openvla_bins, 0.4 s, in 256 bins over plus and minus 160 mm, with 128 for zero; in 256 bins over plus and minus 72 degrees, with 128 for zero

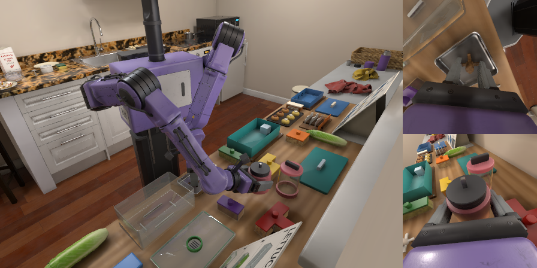R 203 151 814, 80 5 59, 52 43 -74, 83. L -29 177 915, 2 85 52, -6 -52 85, 38. Base. Camera 652, -3 -85 -52

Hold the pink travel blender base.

128 128 128 128 128 128 174 128 123 124 128 128 128 114 128 128 128
